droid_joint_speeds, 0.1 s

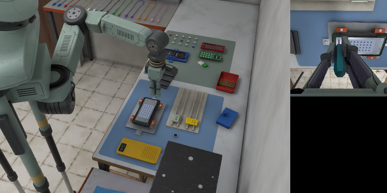R joints -78 110 82 120 68 87 -13, 618 102 101, 0 0 -100, -49 -87 0, 12. Torso joints 606. Base. Camera 399 -782 926, 14 71 -69, 98 -19 -1

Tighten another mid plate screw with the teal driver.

[0.01, 0.01, 0.00, 0.03, -0.01, -0.01, -0.03, 1.00, 0.000, 0.000, 0.000, 0.00]
